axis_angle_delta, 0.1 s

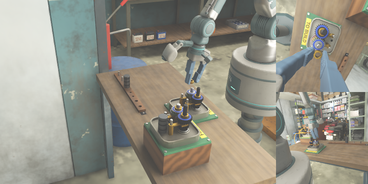R 468 186 942, 16 4 -99, 96 23 16, 24. Base. Camera 846 1301 1567, -11 -85 -51, -99 13 0

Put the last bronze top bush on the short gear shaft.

position: 0.0 0.3 -0.2; rotation: 0.34 0.85 0.41 0.1; gripper: 1.4
base: 0.0 0.0 0.0
